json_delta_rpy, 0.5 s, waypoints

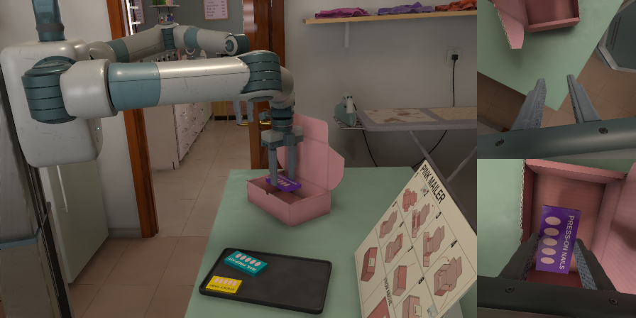R 660 -6 102, -1 0 -100, 96 27 -1, 59. L 607 228 250, 3 -10 -99, -96 -28 0, 36. Base. Camera 228 -1166 610, 23 92 -33, 96 -26 -6

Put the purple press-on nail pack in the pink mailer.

{"right": {"position": {"x": 0.2, "y": 1.0, "z": -75.9}, "rotation": {"roll": 0.2, "pitch": -0.3, "yaw": 0.2}, "grip": 0.45}, "left": {"position": {"x": 0.0, "y": -1.4, "z": 0.3}, "rotation": {"roll": 0.1, "pitch": 0.0, "yaw": 0.0}}}
